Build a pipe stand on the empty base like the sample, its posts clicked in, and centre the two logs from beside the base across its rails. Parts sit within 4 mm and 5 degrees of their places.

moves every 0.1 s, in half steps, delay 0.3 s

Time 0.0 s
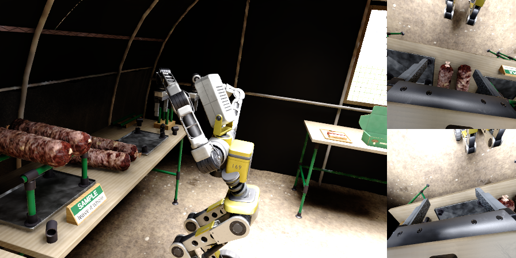C517 R511609696500600500470500405110e579576701 L466599629500600500470500405110e491566566

hold
R500496500 L500496500
R500488500e500488500 L500488500e500488500
R500478500e500476500 L500478500e500474500
R500468500e501466502 L500466500e499464498
R500458500e500460500 L500458500e500460500
R500448500e498454496 L500450500e502460504
R500450500e498456496 L500450500e503460505
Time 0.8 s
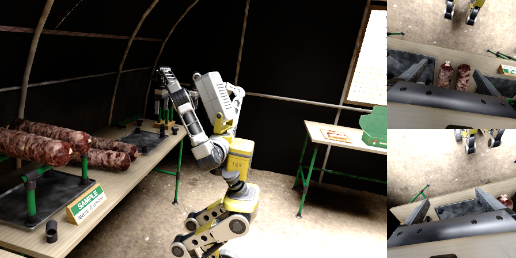C517 R511605696500600500470500405110e579573701 L466595629500600500470500405110e491563566

R500458500e500458500 L500456500e501460502
R500462500e500460500 L500460500e499460498
R500460500e500460500 L500462500e500460500
R500462500e500462500 L500464500e499460498
R500462500e500460500 L500462500e500460500
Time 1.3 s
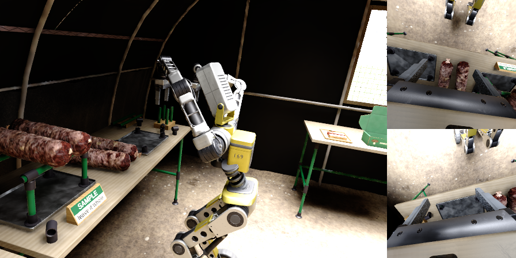C517 R511592696500600500470500405110e579561700 L466582629500600500470500405110e492552567

R500460500e500460500 L500458500e500460500
R500458500e500460500 L500458500e500460500
R500460500e500460500 L500460500e500460500
R500462500e500460500 L500462500e500460500
R500464500e501462502 L500464500e499460498
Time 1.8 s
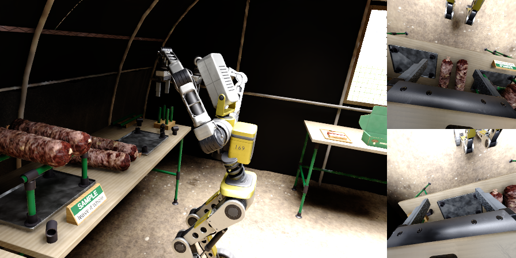C517 R511581696500600500470500405110e579550700 L466571629500600500470500405110e492541566

R500460500e500460500 L500460500e500460500
R500458500e500460500 L500458500e500460500
R500462500e500460500 L500462500e500460500
R500466500e501462502 L500466500e499460498
R500474500e503466505 L500474500e497460495
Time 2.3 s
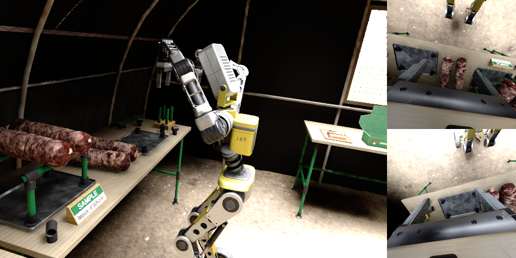C517 R511570696500600500470500405110e579539700 L466560629500600500470500405110e492530566

R500484500e502480504 L500484500e497474495
hold
hold
hold
hold
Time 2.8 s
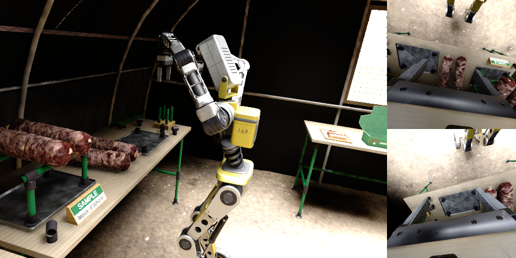C517 R511563696500600500470500405110e579530701 L466553629500600500470500405110e491520566

hold
R500500504500502500500
R503500512499504503500
R505500520496508506500
R507500528495510509500e520514506
R509500538494514512500e525516506
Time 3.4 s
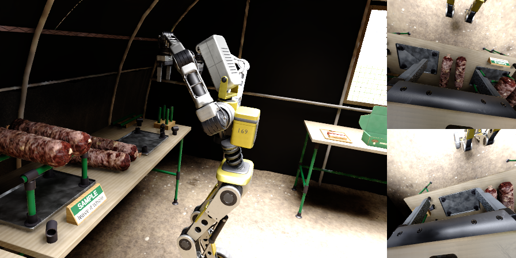C517 R511563697500600500469500405110e579530701 L466553629500600500470500405110e491520566

R513502545493516512500e528526511
R514508553491518513500e528532513
R515512559489520514500e529538515
R516518561487522515500e528546518
R515526564485522516500e527552520 L500500500
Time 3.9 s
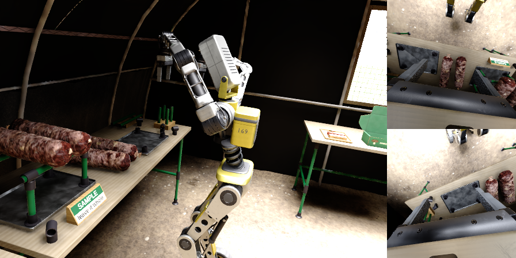C517 R513564707489599494458490410110e585535704 L466553629500600500470500405110e491520566

R512536567485522516500e523556520
R509546565485522514500e517562521
R502554561483520515500
R494560556482518513500
R484568550482516509500e489564523
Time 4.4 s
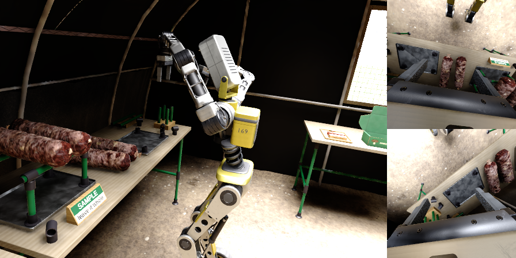C517 R517571724472595485443471423110e592549709 L466553629500600500470500405110e491520566

R471572542484514508500e477568526
R459574535487510504500e467564524
R449574524488506503500e458554524
R440572513491502500500
R430564507495500498500e440542518
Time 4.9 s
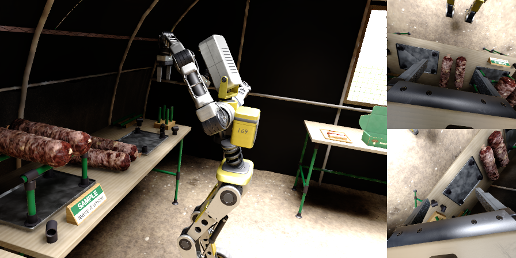C517 R512589738460588474436453439110e591567715 L466553629500600500470500405110e491520566

R425556500498498496500e434528514 Le499496498
R423546497502496495500e433516512
R420534496507496492500e426504508 Le500502500
R424528494511496490500e429496505
R435520498515498489500e436488500 Le500502500
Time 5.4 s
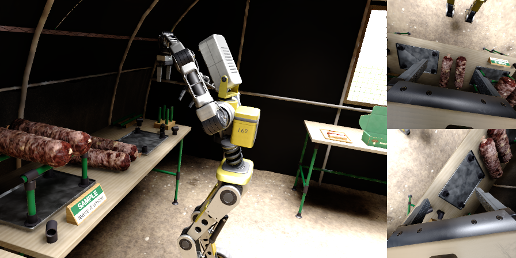C517 R494607741461586469435450443110e576580721 L466553629500600500470500405110e491519565

R444512503516500488500e439480498 Le500504500
R452502507519500489500e444472494
R461496512521502488500e448470494
R468490517523504487500e455468490
R475484521523504487500e461466488
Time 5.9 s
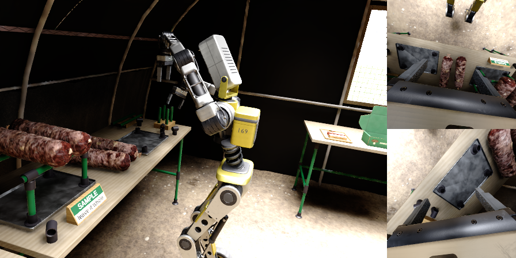C517 R475613740471593479432464436110e556578721 L466553629500600500470500405110e491520565

R480478523522506490500e464468489
R486476522521506492500e475468490
R491474522519506493500e480470490
R492474521517506494500e480474490
R493476519515504495500e484478490
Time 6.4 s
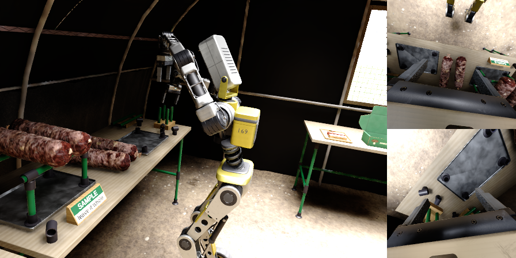C517 R468608746481598500427486433110e544569718 L466553629500600500470500405110e491520566

R496480515512504497500e489482492
R498484510508504498500
R499490507506502499500
R499496503
hold
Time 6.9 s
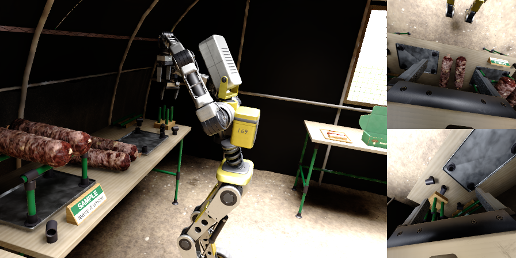C517 R466602751486598514423498436110e539562715 L466553629500600500470500405110e491520566

hold
R500524500500500500472 L505524491e486498476
R500548500499500498460 L510550480e475498452
R501572502499500498460 L508566456e474496431
R503584501500500500460 L503574437e468504414
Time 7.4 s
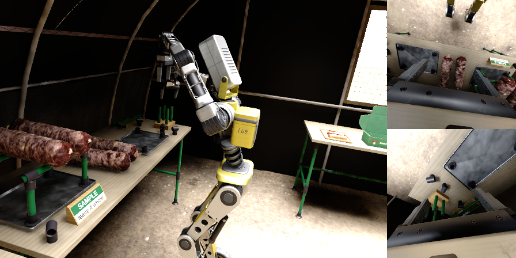C517 R466602751486598516423500436110e539561715 L466553629500600500470500405110e491520566

R503574501 L495568420e462514405
R502554499498500501468 L487558409e470516404
R500528500 L480548403e483516404
L477540400e490520405
L473532398e495526407
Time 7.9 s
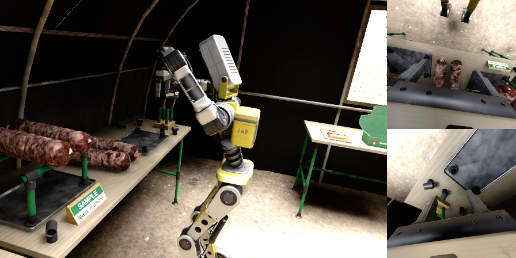C517 R466621752487598516423500436070e541568717 L466571613500600500470500405110e483521546

L469528397e503530408
L469524397e507532412
L467518398e511536415
L464516397e513540421
L464514396e518544425
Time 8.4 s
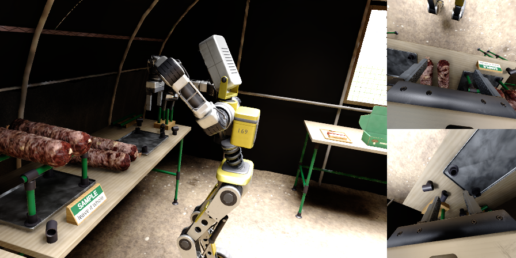C517 R466623752487598515423500436054e541570717 L459582585500600501470501405110e481528519

L464512397e520546431
L466510405e519544442
L472506423e517534456
L479504441
L488502470
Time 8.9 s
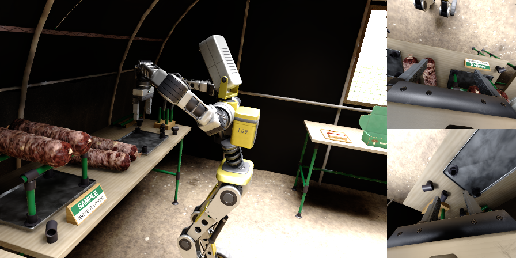C517 R466623752487598515423500436054e541569717 L450586557500600501470501405110e485539496

L496500491
hold
hold
hold
B498500494
B495500483
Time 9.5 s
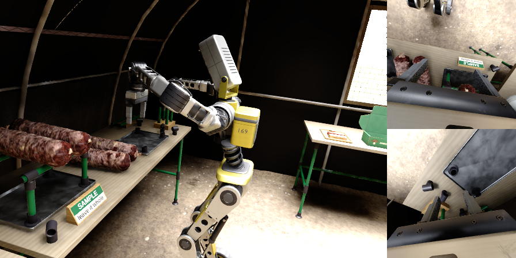C517 R466623752487598515423500436054e541569717 L446587546500600500470500405110e488546489

B492500471
R504500500 L502498504 B489500461
R503500501 B487501451
R503500501 L501500502 B484501442
R503500501 B482501435
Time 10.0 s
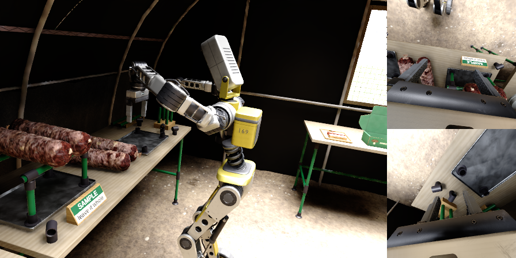C517 R479623756488598516419500441054e549569718 L446587553500600500464500407110e485545492

B480501430
B480502426
L500500500 B479502424
B479501424
B480501426
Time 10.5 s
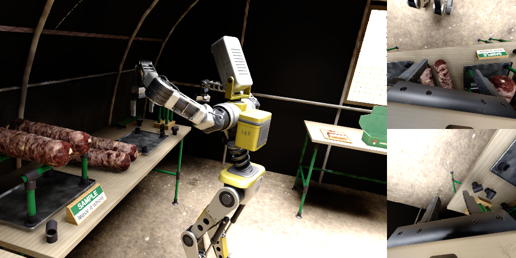C517 R531623767492598519407500462054e587569713 L449587578500600500442500418110e473545508

B481501430
B482501435
B484501442
B486501451
R498500501 B489501460
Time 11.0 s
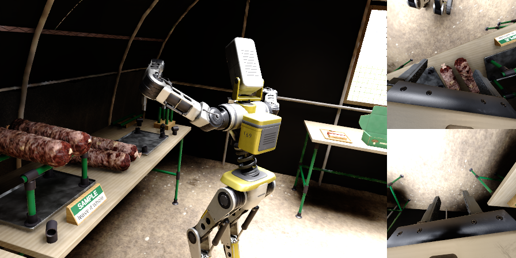C517 R592623762497598520401499490054e631569695 L460587604500600500422500438110e463545531

L497500499 B492500471
R496500502 B496500483
R494500501 L497500499 B500500494
R496500500 B507500499
B518500501
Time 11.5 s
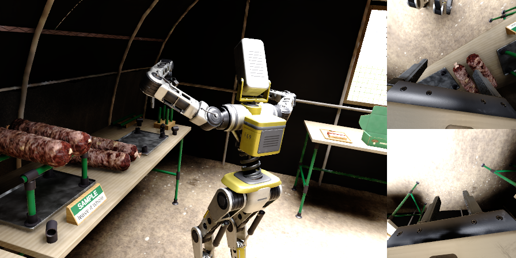C517 R624623753501598520400499506054e655569677 L469586617500600500413500451110e461545546

B530500500
B540500500
L499502503 B549500500
B556500500
B561500500
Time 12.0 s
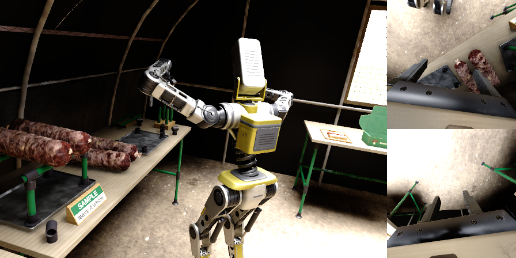C517 R620623761501598520400500506054e652569683 L465586625500600500413500451110e457545553

B563500500
B563500500
B561500500
B557500501
B550500501
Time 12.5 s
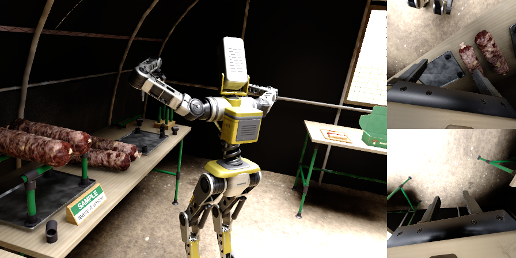C517 R604623789501598520400500506054e637569710 L449586654500600500413500451110e442545580

B542500500
B532500500
B521500500
B509500500
B504500505
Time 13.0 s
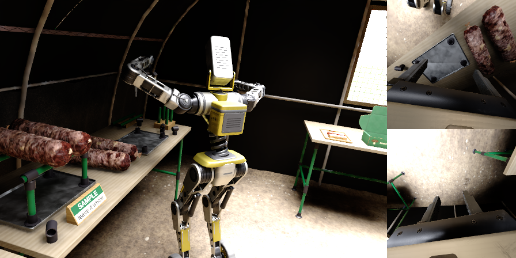C517 R590623814501598520400500506054e622569736 L435587679500600500413500451110e427545606

B506500517
B514500532
R493502503 L496502502 B521501545
R495502503499498498500 L497502499 B526502556
R496500500 B529502564
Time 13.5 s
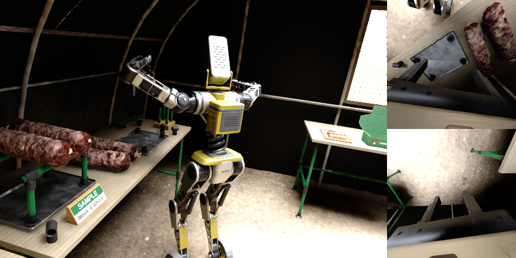C517 R581623820500598520400499503054e617569744 L431586679500600500414500448110e424545610

B532502569
B533502572
B532502572
L499500498 B530502568
B527501561
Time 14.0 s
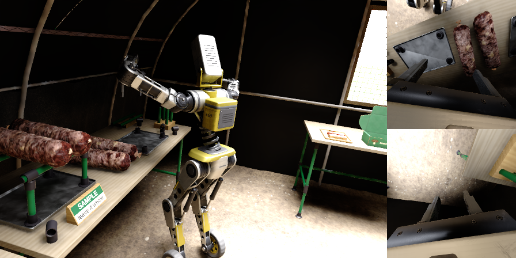C517 R527623836496598519402500478054e582569769 L415586664500600500429500430110e425546595

B523501551
R503500501 B518501540
B513501527
R504498500 L501500502 B506500513
R505500502
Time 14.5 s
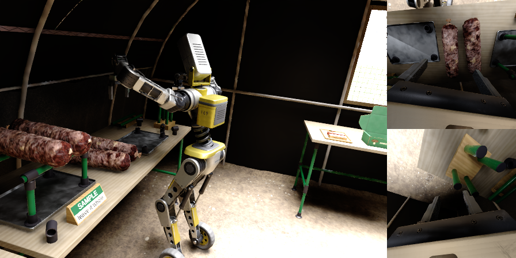C517 R472623839492598518410500456054e539569787 L403587645500600500447500415110e429546580

hold
hold
hold
hold
hold
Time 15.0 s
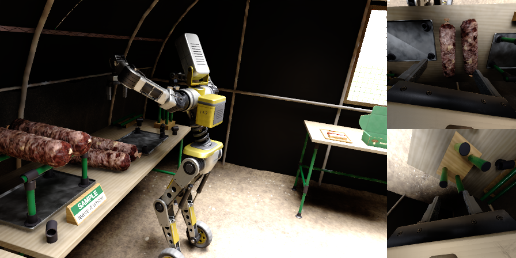C517 R465623838491598518412500453054e530569789 L402586642500600500450500413110e430546577

R508516503
R515530504
R520538506501502502500
R520540506501502502497
R515546504
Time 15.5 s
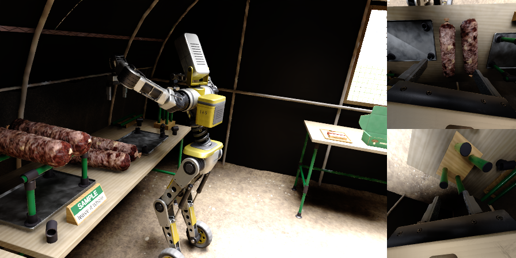C517 R466625838491598518412500453054e531570789 L402587642500600500450500413110e430546577

R510554502500500500495
R503560501
R500562500500500500496
R500554500
R500542500
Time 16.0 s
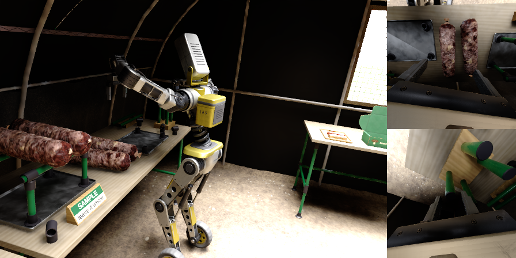C517 R470639839490598518411500454046e535574790 L402587642500600500450500413110e430546577

R500524500
hold
hold
R500500500500500500472
hold
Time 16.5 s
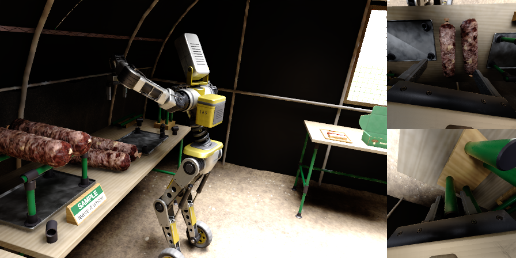C517 R470650840490598518411500454042e533579790 L402587642500600500450500413110e430546577

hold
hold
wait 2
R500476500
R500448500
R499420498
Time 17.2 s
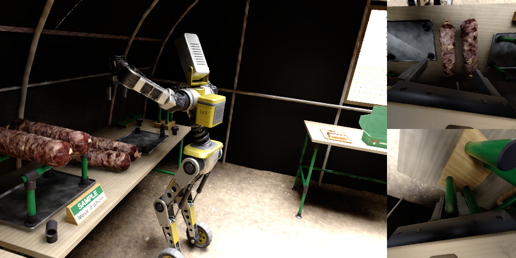C517 R470650840490598518411500454024e533579790 L402587642500600500450500413110e430546577

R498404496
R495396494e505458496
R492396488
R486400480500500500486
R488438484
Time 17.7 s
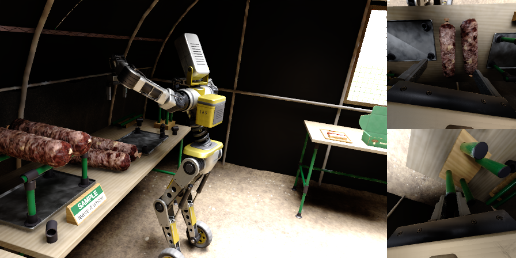C517 R469631839490598518411500454017e535574790 L402587642500600500450500413110e430546577

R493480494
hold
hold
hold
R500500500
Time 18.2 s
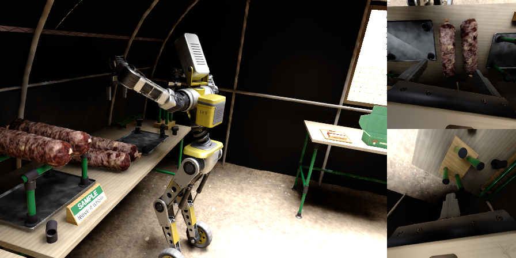C517 R467614836490598518411500454000e534566789 L402587642500600500450500413110e430546577

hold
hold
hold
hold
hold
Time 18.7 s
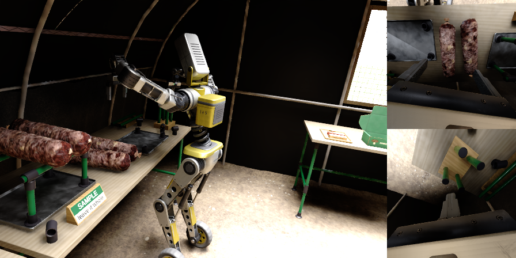C517 R467614836490598518411500454000e534567789 L402587642500600500450500413110e430546577

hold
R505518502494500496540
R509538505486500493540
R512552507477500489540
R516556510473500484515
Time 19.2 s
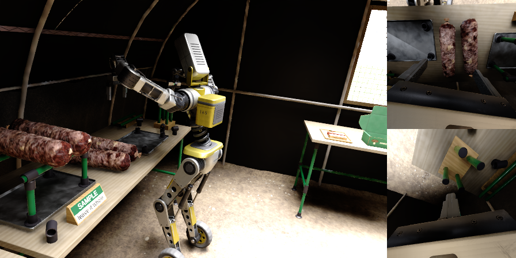C517 R467614836490598518411499454000e534567789 L402587642500600500450500413110e430546577

R510548506481500489500
R504536503
R503522501
R503514501
hold
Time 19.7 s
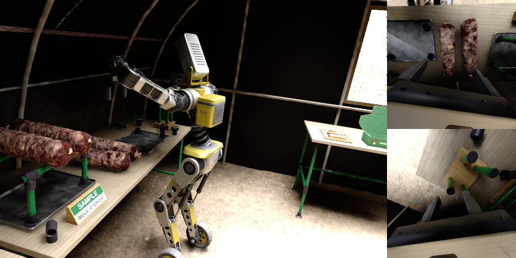C517 R470628838500600500411500454054e522572788 L401587642500600500450500413110e430546577

hold
hold
R500522500500500500497
R500546500500500500492
R498564501
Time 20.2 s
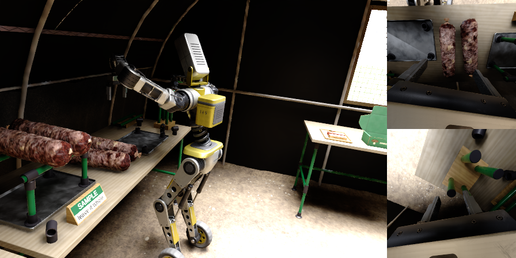C517 R470630838500600500411500454054e523573788 L402587642500600500450500413110e430546577

R498568501500500500496
R500562500
R500548500
R500526500
R500508500
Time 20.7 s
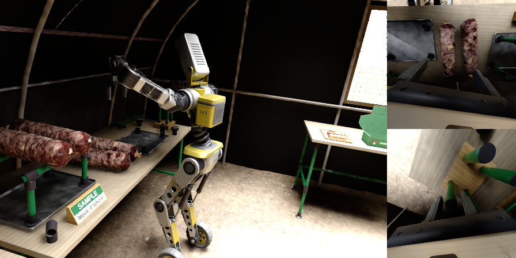C517 R470645838500600500411500454042e521579788 L402587642500600500450500413110e430546577

hold
R502500499500500500472
hold
hold
hold
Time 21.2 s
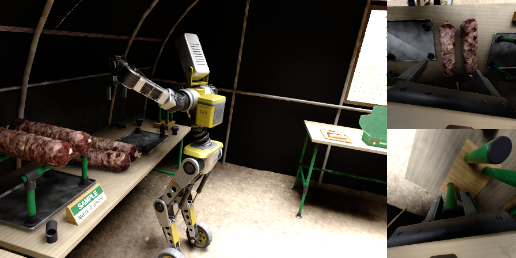C517 R470650838500600500411500454042e520582788 L402587642500600500450500413110e430546577

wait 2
R500476500
R500448500
R500422500
R496404497
R495396494
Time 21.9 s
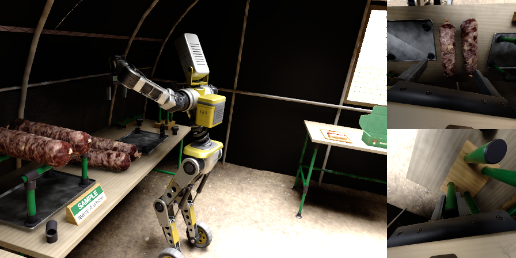C517 R470646838500600500411500454024e521581788 L402587642500600500450500413110e430546577

R492396488
R486398480
R479404470e490450489
R467418454e490456489
R457434438
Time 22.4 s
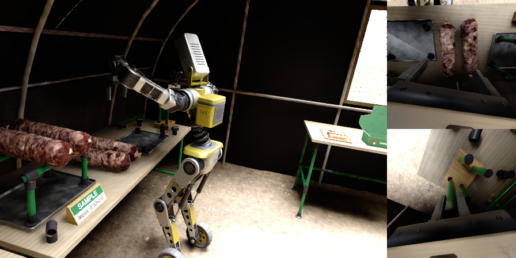C517 R469619836500600500411500454024e523570788 L402587642500600500450500413110e430546577

R449462427
R443490418
R438510417
R438520417
R439526418
